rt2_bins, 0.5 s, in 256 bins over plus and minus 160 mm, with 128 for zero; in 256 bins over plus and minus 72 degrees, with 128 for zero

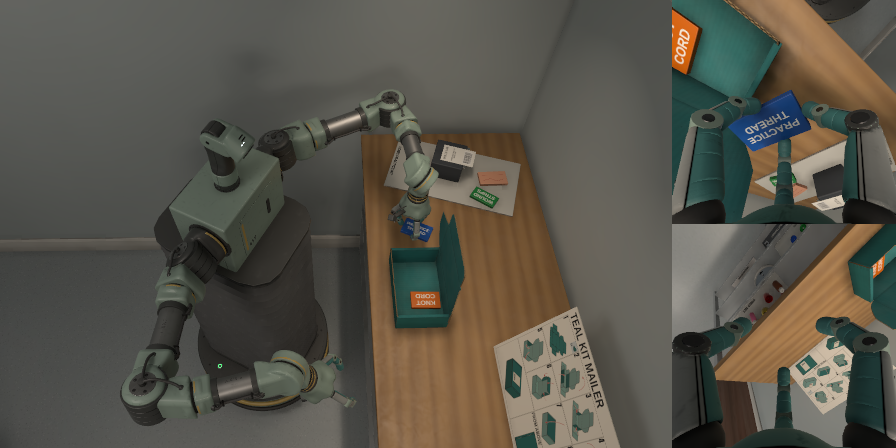R 495 -297 1062, 33 33 -88, 62 63 47, 81, tips 0 -49 146, 42 24 147, -42 24 147. L 465 283 984, 0 0 -100, -100 -4 0, 54, tips 0 31 145, 33 -19 146, -31 -17 146. Base. Camera 678 -665 2356, -26 51 -82, 89 45 0

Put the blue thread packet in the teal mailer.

0 128 127 128 128 128 128 108 128 128 128 128 128 128 128 128 128 177 60 95 129 128 162 186 128 128 128 128 128 128 128 128 128 128 128 128
